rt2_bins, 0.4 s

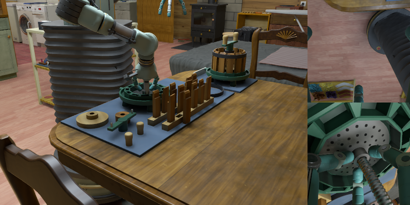R 388 -339 775, -12 41 -90, -27 86 43, 30, tips 0 -17 141, 24 12 146, -23 11 146. L 414 197 1044, 0 0 -100, 0 -100 0, 142, tips 0 82 147, 71 -41 147, -71 -41 147. Base. Camera 664 -1478 1186, -19 91 -37, 98 20 -1

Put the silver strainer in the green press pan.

0 128 128 160 120 126 128 192 128 127 129 128 128 128 128 128 128 128 128 128 128 128 128 0 128 128 128 128 128 128 128 128 128 128 128 128
